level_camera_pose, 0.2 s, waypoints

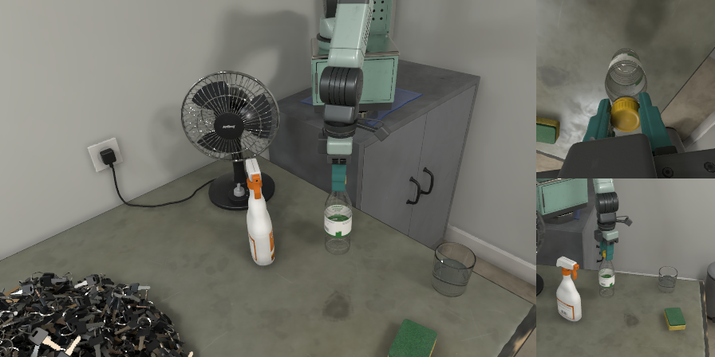R 121 511 746, 0 100 -1, 17 1 98, 31. Camera 716, -4 55 83, 100 8 0
R530628437500600499517501598031

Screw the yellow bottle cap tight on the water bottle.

R530628437500600499518501598000
